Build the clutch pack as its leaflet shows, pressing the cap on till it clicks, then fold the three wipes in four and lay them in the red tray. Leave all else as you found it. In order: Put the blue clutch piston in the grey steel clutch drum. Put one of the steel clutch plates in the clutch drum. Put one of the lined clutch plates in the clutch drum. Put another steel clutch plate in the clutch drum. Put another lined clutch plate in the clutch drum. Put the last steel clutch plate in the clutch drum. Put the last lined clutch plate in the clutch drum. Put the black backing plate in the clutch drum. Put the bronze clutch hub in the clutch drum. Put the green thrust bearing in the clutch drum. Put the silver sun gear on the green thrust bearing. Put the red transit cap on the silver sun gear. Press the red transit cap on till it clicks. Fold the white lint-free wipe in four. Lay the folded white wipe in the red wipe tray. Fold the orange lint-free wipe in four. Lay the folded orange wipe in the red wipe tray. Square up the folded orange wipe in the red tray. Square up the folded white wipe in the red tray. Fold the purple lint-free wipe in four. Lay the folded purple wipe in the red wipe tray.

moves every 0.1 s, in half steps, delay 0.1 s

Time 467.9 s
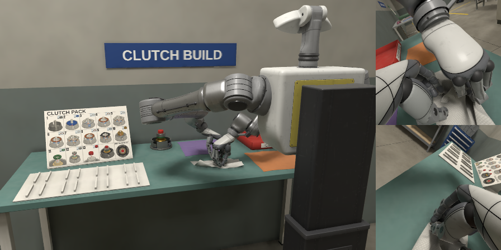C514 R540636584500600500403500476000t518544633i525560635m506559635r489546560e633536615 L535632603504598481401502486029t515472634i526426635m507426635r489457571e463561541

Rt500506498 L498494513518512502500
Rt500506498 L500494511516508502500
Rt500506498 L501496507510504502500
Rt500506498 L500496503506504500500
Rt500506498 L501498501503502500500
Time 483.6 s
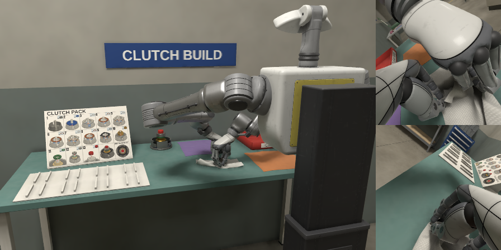C514 R540636584500600500403500476000t518544633i525560635m506559635r489546560e633536615 L540638606502600495400502496000t517457633i518440634m507452568r489453560e465566542

Rt500506498 Lt500495499
Rt500506498 Lt500495498
Rt500506498 Lt500495498
Rt500506498 Lt500495498
Rt500506498 Lt500495499
Rt500506498 Lt500495499
Rt500506498 Lt500495499
R504496499t500506498 L501496499t500496498
R504494499t500506498 L501494501t500496498
R504490499t500506498 L501490501t500496498
R504488499t500506498 L500484500t500495499
R504482499t500506498 L499478501500498500500t500495499
R504480499t500506498 L497476503500496500500t500495499
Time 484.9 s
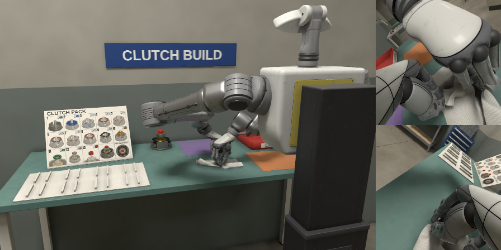C514 R541634584500600500403500476000t518544633i525560635m506559634r489546560e633534615 L540636606502600495400502496000t518457632i518440634m507452568r489453560e465564541

R506476500t500506498 L496474504499494501500t500496498
R506476500t500506498 L496474504499494501500t500496498
R506476500t500506498 L496474504499492501500t500496498
R504476502t500506498 L497472503497490500500t500495499
R504474502t500506498 L497470503497490500500t500495499
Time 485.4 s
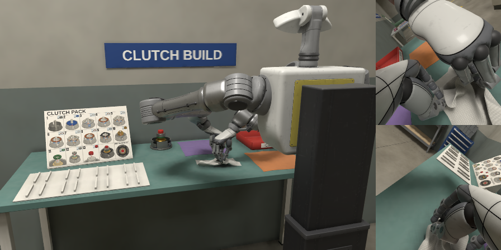C514 R541629584500600500403500476000t518544633i525560635m506559634r489546560e634529615 L538630607502600494400501490000t517457632i518441634m507452568r489453560e463561541

R506476500t500506498 L497472503499492501500t500495499
R504478499t500506498 L498476504499492501500t500496498
R504480499t500506498 L498480504497492500500t500496498
R503484500t500506498 L499482501497494500500t500496498
R503488500t500506498 L499484501500496500500t500495499i500506499
